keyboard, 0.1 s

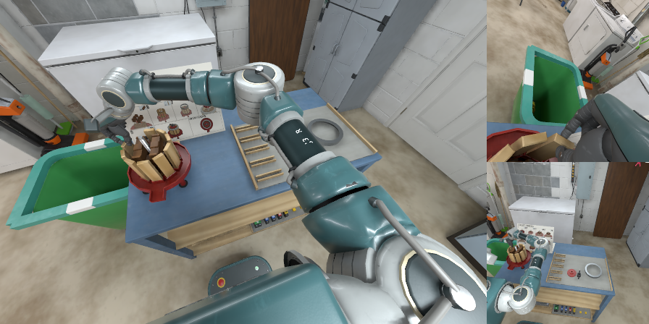R -396 406 362, -3 100 1, -98 -3 18, 3, tips 15 34 124, 17 59 125, 6 45 63, -10 43 55, -22 42 51. Base. Head -18 55. Camera 590, 0 82 57, 100 0 0

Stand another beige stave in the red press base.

> r15 z3 thumb 0 -2 0 index 0 1 0
